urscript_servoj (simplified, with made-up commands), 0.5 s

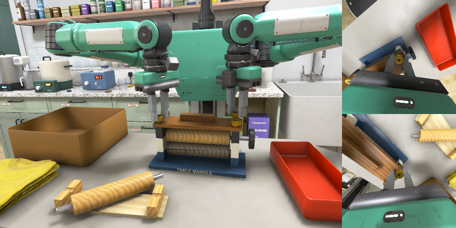R joints 104 34 -97 106 -78 88 -157, 545 -115 150, 0 0 -100, 74 -67 0, 25. L joints 105 33 -96 111 -77 88 34, 510 92 151, -1 0 -100, 69 72 -1, 25. Torso joints 606. Base. Camera 1138 31 334, -94 -18 -29, -17 98 -5
right: servoj([1.8236, 0.5970, -1.6890, 1.8521, -1.3638, 1.5396, -2.7414])
right: rq_move(198)
left: servoj([1.8242, 0.5686, -1.6680, 1.9343, -1.3518, 1.5337, 0.5869])
left: rq_move(197)
set_torso([0.606])
set_base([0.000, 0.000, 0.0000])

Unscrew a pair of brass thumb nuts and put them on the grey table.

right: servoj([1.8214, 0.6012, -1.6712, 1.8525, -1.3552, 1.5573, -2.8708])
right: rq_move(207)
left: servoj([1.8805, 0.5613, -1.7352, 1.9368, -1.3260, 1.4833, 1.5703])
left: rq_move(208)
set_base([0.000, 0.000, -0.0005])
